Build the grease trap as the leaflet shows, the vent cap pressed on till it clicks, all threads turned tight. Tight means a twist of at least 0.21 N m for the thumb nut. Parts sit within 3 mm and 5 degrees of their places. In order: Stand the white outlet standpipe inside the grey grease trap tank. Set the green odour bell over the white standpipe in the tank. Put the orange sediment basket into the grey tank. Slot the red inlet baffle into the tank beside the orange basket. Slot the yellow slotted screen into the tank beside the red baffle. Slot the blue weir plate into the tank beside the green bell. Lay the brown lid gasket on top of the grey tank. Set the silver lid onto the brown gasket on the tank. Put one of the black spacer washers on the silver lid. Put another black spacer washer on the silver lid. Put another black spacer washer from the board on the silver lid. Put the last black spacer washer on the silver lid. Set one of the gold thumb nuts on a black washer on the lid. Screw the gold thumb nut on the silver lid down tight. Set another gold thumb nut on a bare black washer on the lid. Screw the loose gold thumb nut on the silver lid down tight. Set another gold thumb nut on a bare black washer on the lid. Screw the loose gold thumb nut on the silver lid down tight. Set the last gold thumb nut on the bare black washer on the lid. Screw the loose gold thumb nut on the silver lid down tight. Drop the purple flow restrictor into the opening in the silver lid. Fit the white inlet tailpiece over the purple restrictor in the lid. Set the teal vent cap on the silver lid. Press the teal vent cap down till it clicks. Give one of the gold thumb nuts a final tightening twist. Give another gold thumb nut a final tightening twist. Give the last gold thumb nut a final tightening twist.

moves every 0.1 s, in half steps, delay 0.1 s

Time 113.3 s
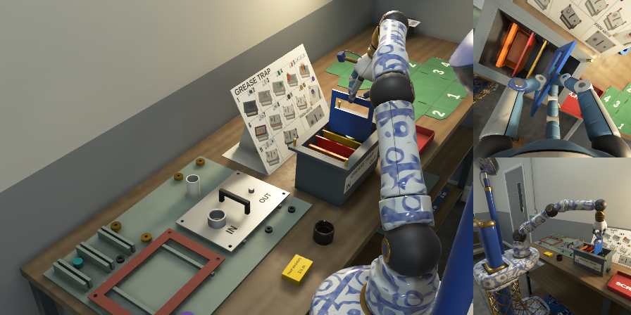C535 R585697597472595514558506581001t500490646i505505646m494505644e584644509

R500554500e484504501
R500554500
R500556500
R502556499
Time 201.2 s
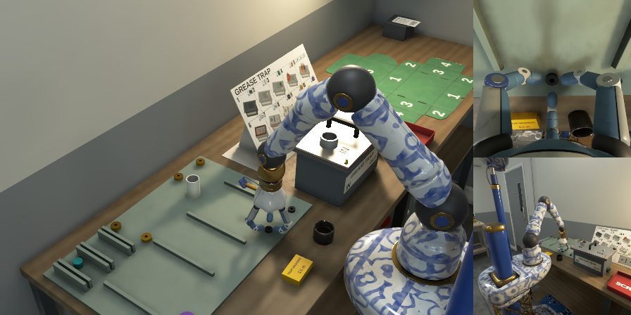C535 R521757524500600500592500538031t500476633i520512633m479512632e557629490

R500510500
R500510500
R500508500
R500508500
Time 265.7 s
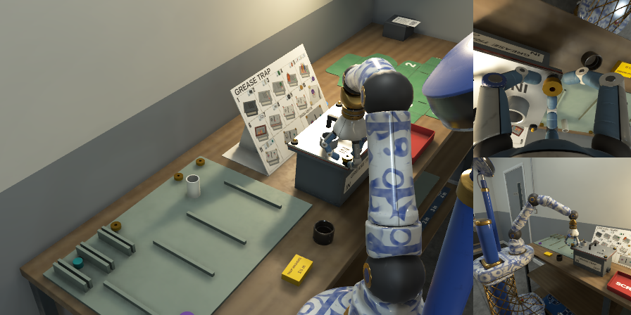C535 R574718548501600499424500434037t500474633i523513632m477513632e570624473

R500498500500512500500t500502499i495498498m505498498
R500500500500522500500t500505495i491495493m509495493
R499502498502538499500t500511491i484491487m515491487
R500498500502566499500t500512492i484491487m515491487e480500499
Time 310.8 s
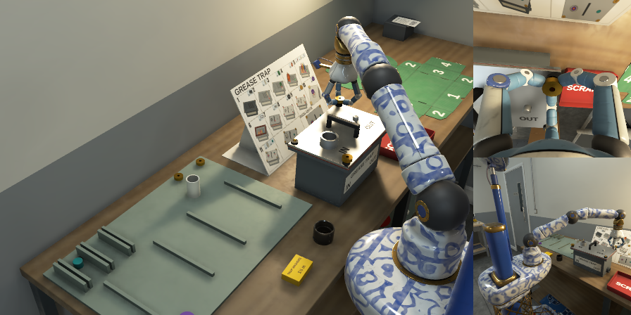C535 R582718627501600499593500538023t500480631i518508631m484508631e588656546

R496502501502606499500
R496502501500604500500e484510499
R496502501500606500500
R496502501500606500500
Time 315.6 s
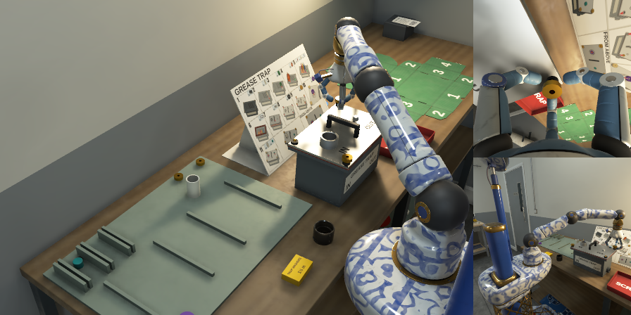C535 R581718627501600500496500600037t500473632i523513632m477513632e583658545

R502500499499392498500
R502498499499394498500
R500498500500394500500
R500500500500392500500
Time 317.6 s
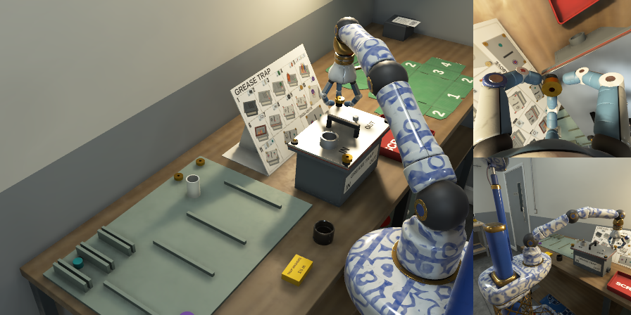C535 R581718627501600500488500401034t500475632i522513632m478513632e591654546

R500498500500508500500t500501499i498498498m502499498
R499498498500512500500t500504496i493496494m506497495
R499500498500524500500t500509492i486492488m512493489
R500498500500540500500t500512492i483491487m514492489
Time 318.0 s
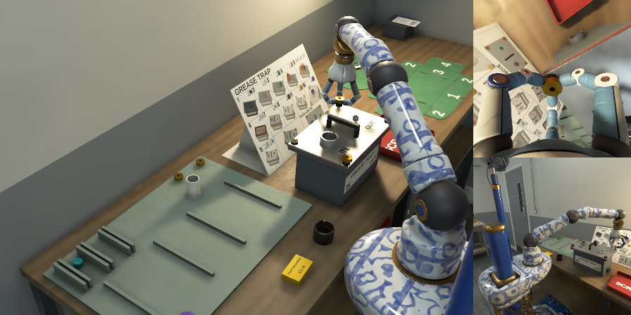C535 R582718627501600500481500402024t500479632i518510632m484510630e591655546

R500496500500570500500m513492491
R499496498500596500500t500508495i487493491m510494494
R499496498500608500500t500507496i489494493m508495496e484504499
R499496498500610500500t500508495i487494492m510494494
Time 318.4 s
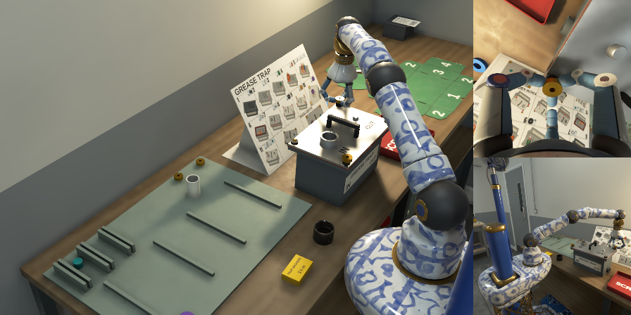C535 R582718627501600499431500428023t500480631i518509631m484509630e590655546

R499496498500608500500t500510494i486493490m512493492
R499498498500606500500t500511493i485492489m512493491
R499498498500608500500
R499496498500610500500
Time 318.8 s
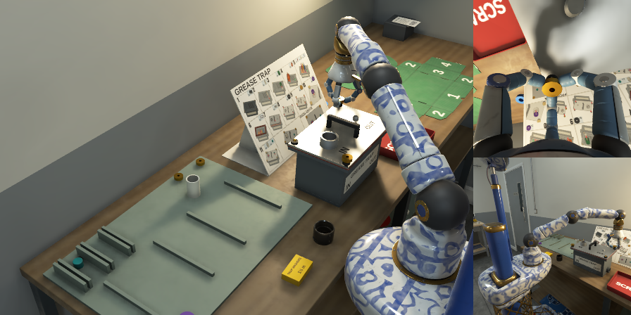C535 R582718627501600499400501501023t500480631i517509631m484509630e588656546

R499496498500610500500i485493489
R499496498500608500500
R499496498500610500500
R497496500500608500500e489510498
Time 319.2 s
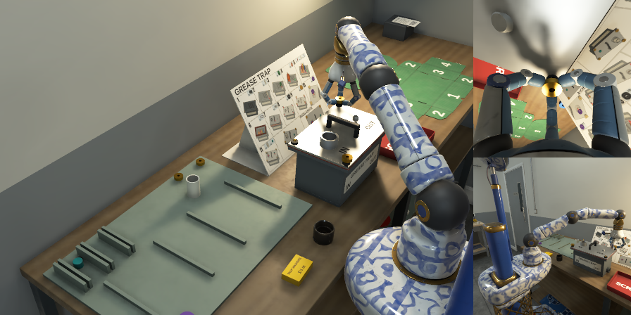C535 R582718627501600499432501574023t500480631i517509631m484509630e586657546

R499496498500608500500
R497496500500608500500
R499498498502608499500
R499496498502608499500
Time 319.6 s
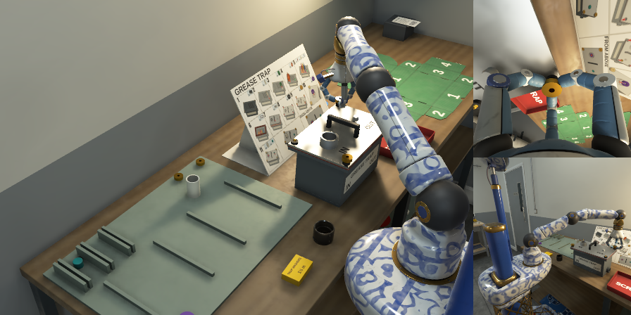C535 R582718627501600499507501600022t500480631i517509631m483509630e585658546

R497496500500608500500
R497496500500610500500
R499496498500608500500
R499498498502608499500e487506499
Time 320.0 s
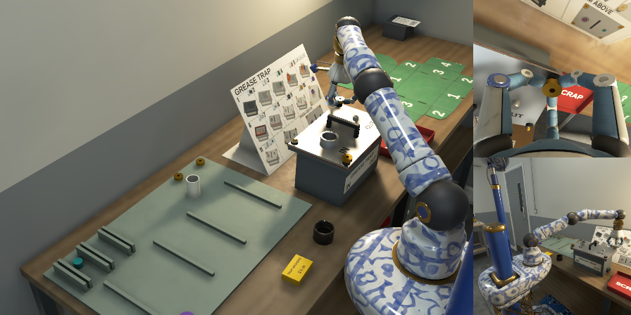C535 R582718627501600499578500563022t500481631i516510631m483510630e583659546

R499496498502608499500m513491491
R499496498500610500500
R499498498501608502500
R499498498502610499500
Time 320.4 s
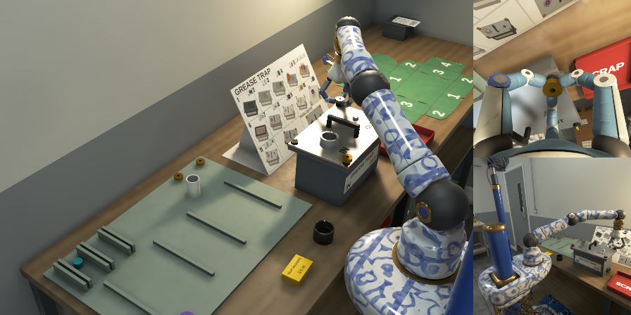C535 R582718627500600499599499486022t500481631i517510631m483509630e582661546

R499496498502608499500
R499498498500608500500
R499498498500608500500
R499496498500600500500e492512503
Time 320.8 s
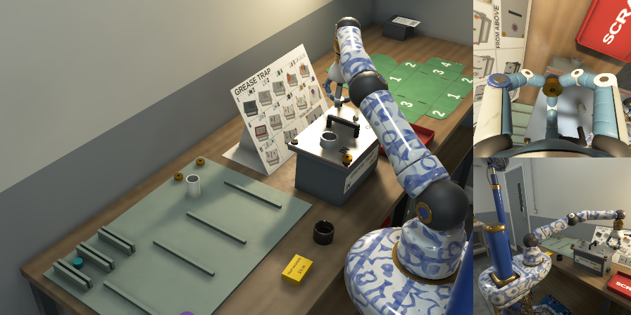C535 R582718627500600499558499419022t500481631i517510631m484509630e581661546

R499496498500578500500
R499498498500552500500
R500498497500542500500e491512501
R502498499499536498500e480544507
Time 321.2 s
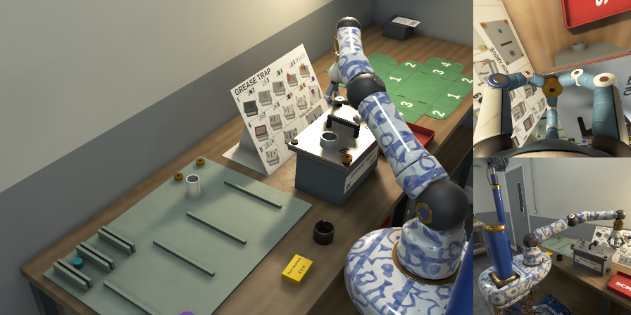C535 R582718627500600499509499400022t500480631i517509631m484509630e580663546

R499498498499520498500e481550508
R497498500502506499500
Rt500509494i486494491m510493494
Rt500510493i485493489m511492492
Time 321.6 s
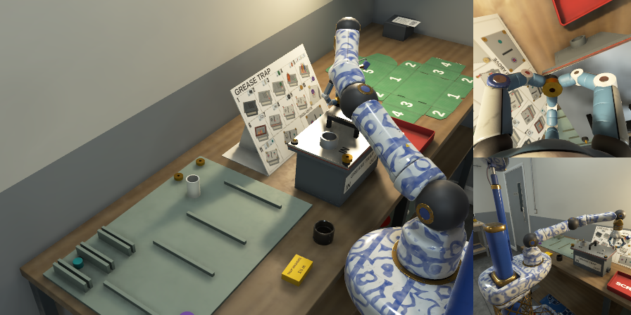C535 R582718627501600500495500400022t500480631i517509631m484509630e576670547

hold
Rt500510494m511492493
Rt500505497i492497496m506496497
R499498498500498500500t500499500i499500500m501500500
R499498498500490500500i501500500m499500500
R499498498499482498500t500499500i501501500m498501500
R500500500499454498500t500499499i501501499
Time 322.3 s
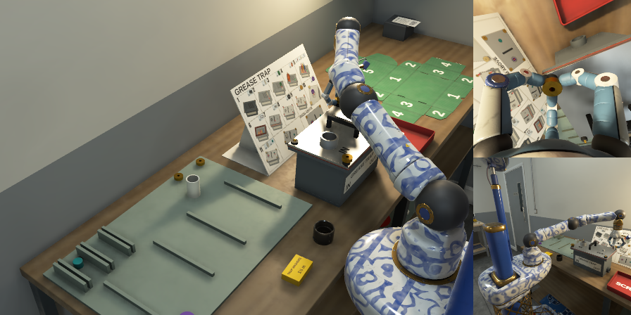C535 R582718627500600500498500400026t500478631i519510632m483509631e576670547

R500500500500418500500t500497500i502501499m497502500e501502502
R500500500500396500500t500497500i502501499m497502500
R500500500500388500500i502501499
R500498500500390500500
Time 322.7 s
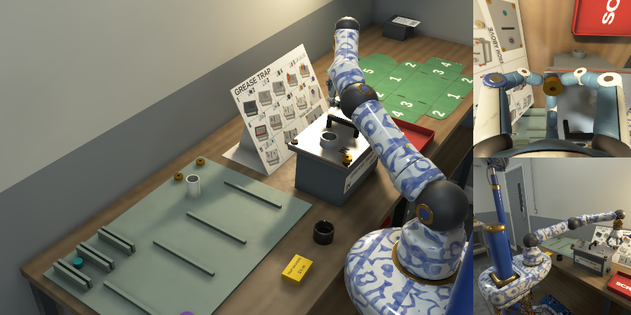C535 R581718627501600500550499413031t500476631i521512631m480511631e576670547

R502500499498388501500i501500500e503498500
R502500499500388500500t500499501i501501501m499501501
R500500500500390500500t500499501i501501502m498501502
R500498500500390500500t500499501e502502503
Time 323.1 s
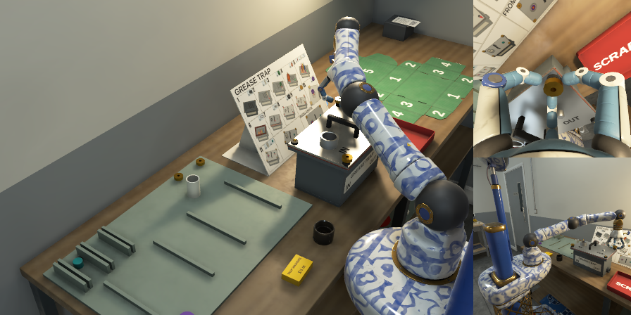C535 R581718627501600500598499479034t500474631i523512631m479512631e576669547

R501498502500388500500m498501501
R500500500500388500500
R499500498500388500500
R500498500500390500500
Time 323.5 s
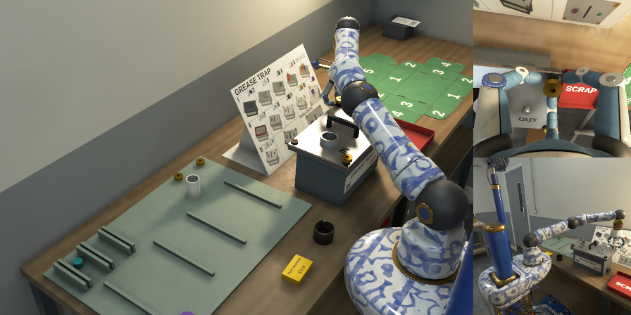C535 R581718627501600500582500558037t500473632i523513633m477513633e576668547

R500500500499388498500e504500502
R500500500499388498500
R500500500498390501500
R502498499498390501500
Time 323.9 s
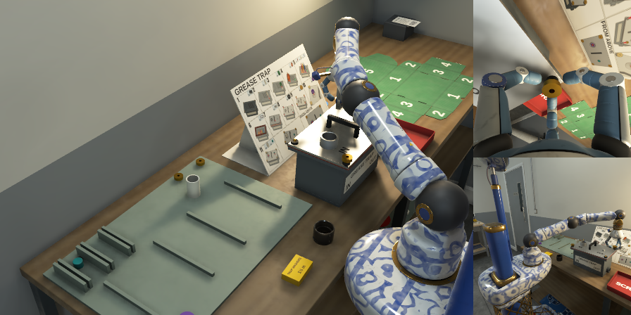C535 R581718627501600500512500599038t500473632i523513633m477513633e577668547

R500498500500390500500e498498497
R499500498500390500500
R499500498500388500500
R500498500500388500500
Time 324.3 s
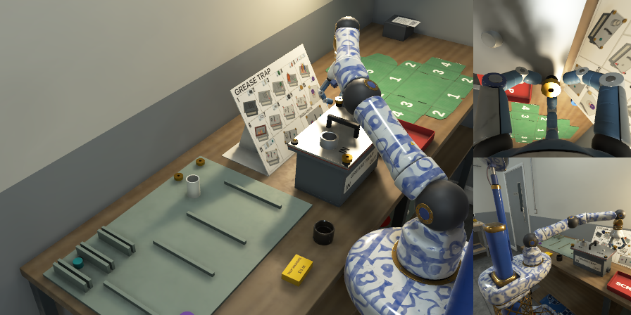C535 R581718627501600499435501576038t500473632i523513633m477513633e577667546

R500500500500390500500e500500500
R500500500500390500500
R500500500500390500500
R500498500500388500500
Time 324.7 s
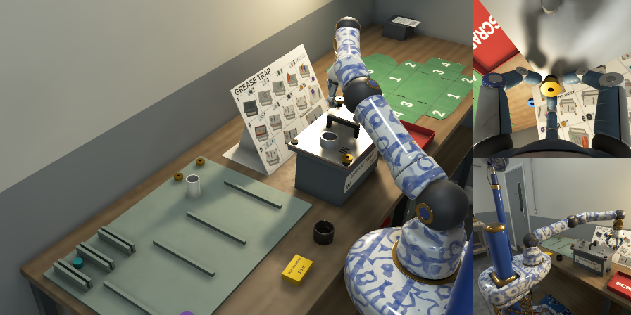C535 R581718627500600500400500503038t500473632i523513633m477513633e578666546

R500498500500390500500
R500500500500388500500e500498497
R500500500500388500500
R500500500500418500500
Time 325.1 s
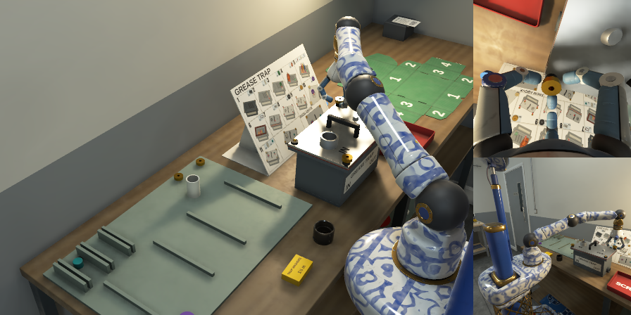C535 R581718627500600499431500428038t500473632i523513633m477513633e579664546

R502498499500464500500
hold
hold
Rt500501500m501500500
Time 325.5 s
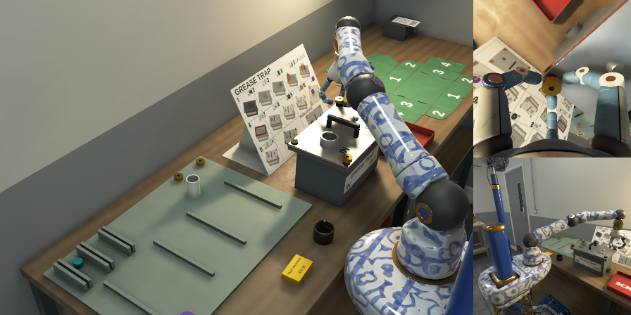C535 R581718627500600499462499408038t500473632i523513633m477513633e579664546

R500500500t500507500i495497500m505497500
R500500500502502499500t500512500i490494500m510494500
R501500502502506499500t500501499i498499499m502499499
R500498500500512500500t500503496i494497495m506497495
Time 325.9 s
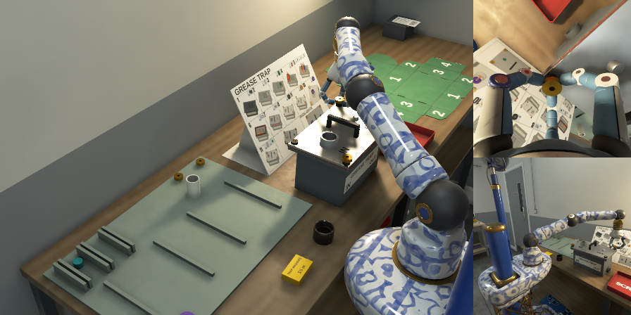C535 R581718627501600500461500408025t500480633i519510633m482510633e579663546

R500500500500522500500t500508493i488493489m511493490
R500500500500538500500t500512492i484490487m515491488
R500498500500568500500t500511494i485491490m513492491
R500496500500594500500t500507496i490494494m508495495e498512504
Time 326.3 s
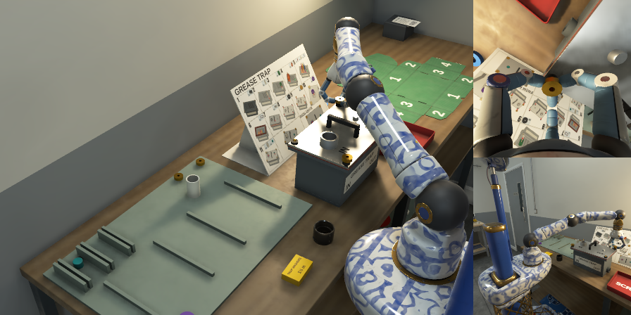C535 R581718627501600500440500420022t500480630i517510630m485509629e579664546

R502496499500604500500t500507497m507495496
R500498497500606500500t500509495i488493492m509493494
R500498497500610500500t500510494i486492491m511492492
R499498498500610500500t500511493i486491490m513492491
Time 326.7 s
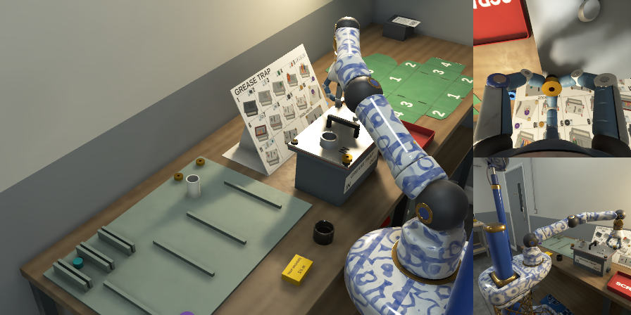C535 R582718627501600500401501484023t500480631i517510630m484509630e578665546

R499498498500608500500e498508501
R500498497501608502500
R499498498500608500500
R498498497500608500500
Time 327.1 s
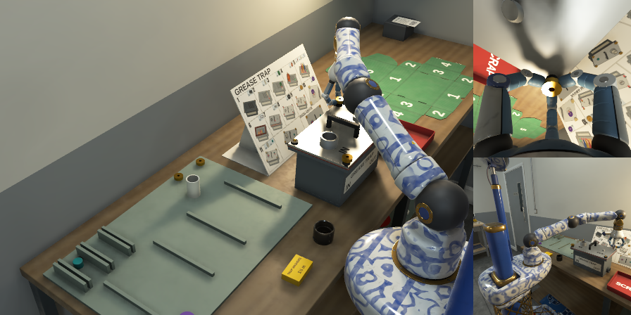C535 R582718627501600500421501561022t500480631i516510630m484509630e578666547

R498498497500608500500e493508497
R498498497500608500500
R496498498500606500500
R496498498502608499500
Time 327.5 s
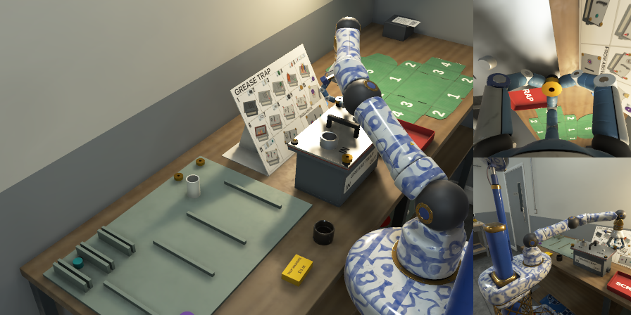C535 R582718627501600499489501599022t500480631i516510630m484509630e578668547

R496498498502608499500
R496498498501606502500e493506500
R496498498501608502500i488490491m513491491
R494498499500608500500
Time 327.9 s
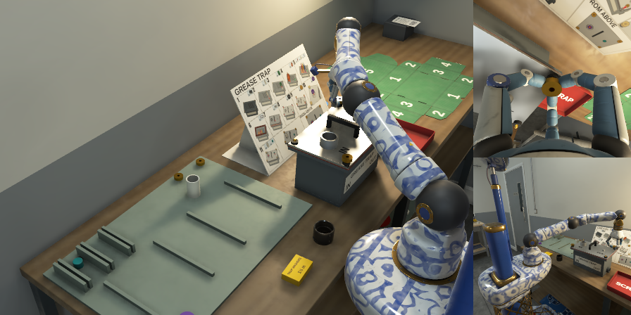C535 R582718627501600499565500576022t500480631i516510630m484509630e577668547

R494498499500606500500
R496498501502608499500
R496498501502608499500e496508501
R496498501500606500500
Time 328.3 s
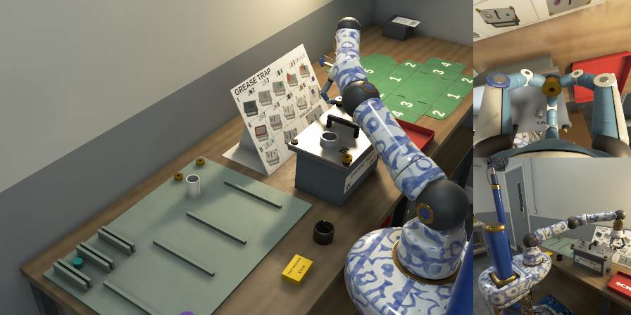C535 R582718627501600500600499507022t500480631i517510631m484509631e577669547

R496498501500608500500i487489490
R497498502502606499500
R497498502502608499500
R498498501500608500500e500508503
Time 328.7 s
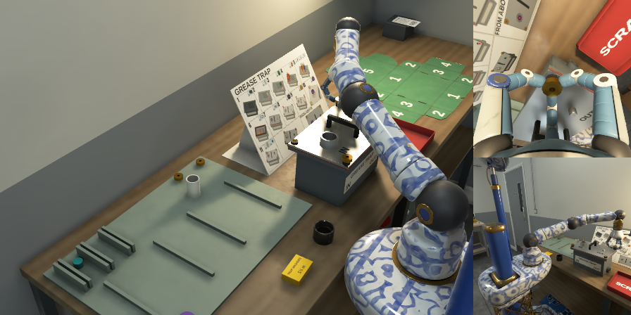C535 R582718627501600500574499432022t500481630i517510631m484509631e576670547

R498498501500606500500
R498498501500604500500
R501500502500578500500e504508502
R503500500500542500500e499534508
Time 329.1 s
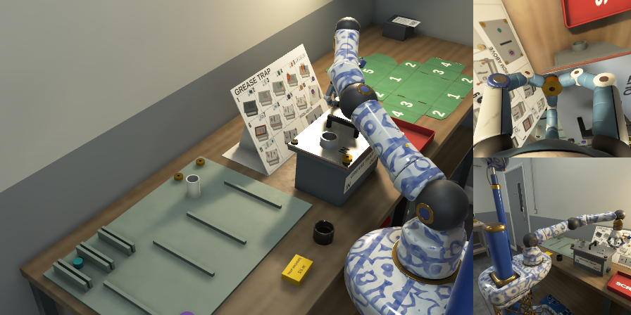C535 R581718627500600499506499400022t500480631i517509631m484509630e576670547

R501498502500516500500
hold
hold
hold
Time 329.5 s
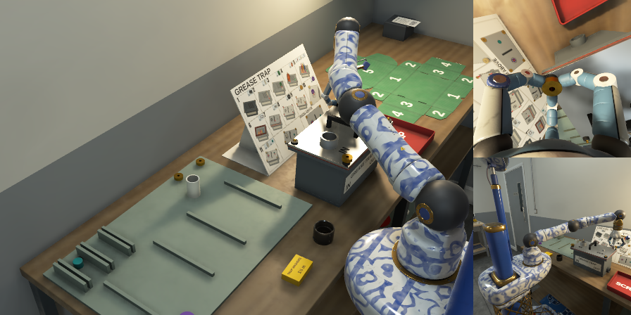C535 R581718627501600500494500400022t500480631i517509631m484509630e576675548

hold
R500500500500500500500i486489489m511491491
hold
hold
hold
R500500500500500500500
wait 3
R501498502500498500500t500508496i490492493m508494495
